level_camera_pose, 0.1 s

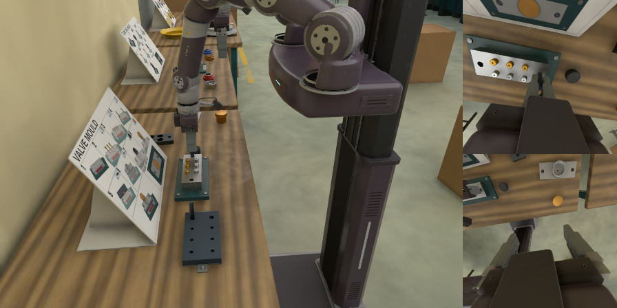R -39 342 1276, 0 100 0, -8 0 100, 94. L -135 577 1021, 0 100 0, -7 0 100, 11. Base. Camera 658, -1 51 86, 100 2 0
R490585569500600500492500600094 L466644505500600500493500600011 B500500500

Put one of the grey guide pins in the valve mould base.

L466646505500600500493500600000
